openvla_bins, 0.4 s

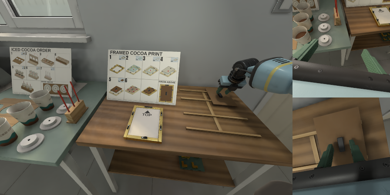R 466 -35 697, 7 49 87, 99 7 -12, 40. L -418 131 215, 22 -1 98, 91 37 -20, 110. Base. Camera 430, 0 -81 -58

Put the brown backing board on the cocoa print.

128 137 138 128 128 130 93 128 128 128 128 128 128 255 128 128 128
